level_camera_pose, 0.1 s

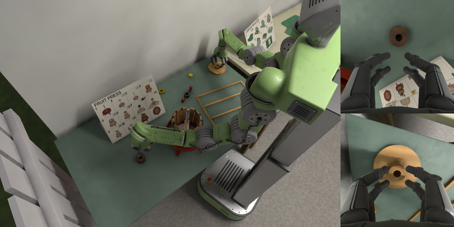R 356 1206 1265, 0 100 0, 78 0 -62, 37, tips 19 -27 147, 18 26 146, -18 26 146, -18 -27 147. L -158 1166 569, -8 98 18, -99 -10 9, 30, tips 19 23 147, 18 -23 146, -18 -23 147, -18 23 147. Base. Camera 1220, 0 83 56, 100 0 0
R589801566500600500578500438037t500500500i500500500m500500500r500500500 L460792392492598518401490509030t500500500i500500500m500500500r500500500 B500500500

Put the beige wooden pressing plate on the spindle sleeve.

R589805566500600500578500438037r500501500 Li500499501m500501500
